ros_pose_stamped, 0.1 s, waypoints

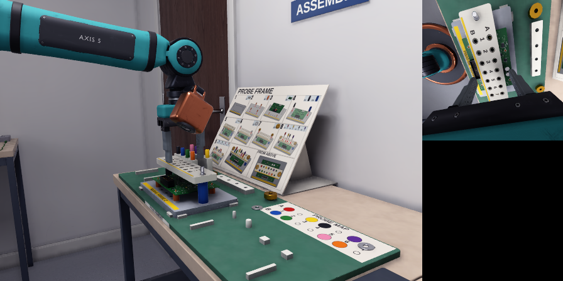R 518 -48 111, 0 0 -100, 100 -6 0, 70. Camera 178 -729 265, 51 84 -16, 85 -52 -3
pose: {position: {x: 0.5183, y: -0.0483, z: 0.1111}, orientation: {x: 0.728, y: 0.686, z: 0.000, w: 0.002}}
gripper: {position: 0.0698}

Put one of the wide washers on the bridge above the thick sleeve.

pose: {position: {x: 0.5345, y: -0.1035, z: 0.1270}, orientation: {x: 0.731, y: 0.682, z: -0.001, w: 0.000}}
